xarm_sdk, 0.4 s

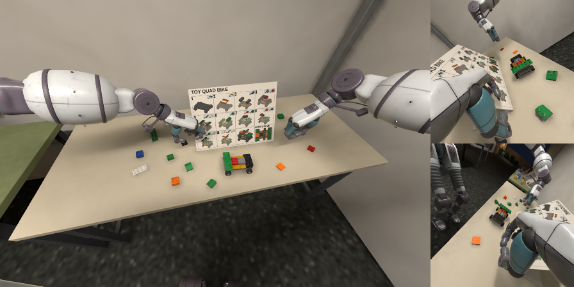R 682 -290 128, 1 0 -100, -27 96 0, 0, tips 22 49 132, 30 67 134, 9 55 81. L 638 171 97, 2 -4 -100, -33 94 -4, 26, tips 24 -26 133, 25 -91 135, 9 -54 93. Base. Head 6 51. Camera 218 8 605, 63 7 -77, 11 -99 0
right.set_servo_cartesian([682.2, -290.0, 128.0, -179.8, 0.4, -164.4])
right.set_gripper_position(0)
right.move_thumb(22.4, 48.7, 131.6)
right.move_index(29.6, 66.7, 134.4)
right.move_middle(8.8, 55.3, 80.8)
left.set_servo_cartesian([638.4, 170.9, 97.0, -177.6, 0.2, -160.6])
left.set_gripper_position(186)
left.move_thumb(23.9, -25.7, 133.0)
left.move_index(25.2, -90.6, 135.0)
left.move_middle(8.8, -53.9, 92.6)
base.move(0.0, 0.0, 0.0)
head.move(6.3, 50.7)

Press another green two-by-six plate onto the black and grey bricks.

right.set_servo_cartesian([681.8, -290.0, 127.6, -179.8, 0.3, -164.4])
right.move_thumb(24.7, 56.0, 127.9)
right.move_index(31.0, 59.3, 130.7)
right.move_middle(8.8, 54.7, 79.2)
left.set_servo_cartesian([670.7, 265.5, 96.1, -178.5, 0.3, -156.6])
left.set_gripper_position(183)
left.move_thumb(23.8, -26.5, 133.0)
left.move_index(25.2, -90.4, 135.1)
left.move_middle(8.8, -53.9, 92.7)
base.move(0.0, 0.1, 0.0)
